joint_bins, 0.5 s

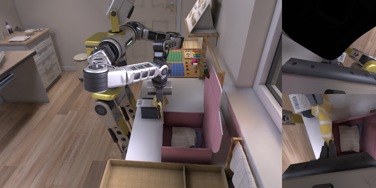R joints 116 68 -121 128 -80 72 -46, 335 -232 214, -3 15 -99, 98 20 1, 3. L joints 79 -1 -78 104 77 -92 23, 313 -127 243, 4 -24 -97, -98 -20 0, 2. Torso joints 434. Base. Camera 517 -1031 810, -27 79 -55, 96 29 -6

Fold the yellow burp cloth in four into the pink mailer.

130 170 127 128 122 148 96 0 129 93 122 97 121 132 130 1 128 128 128 128
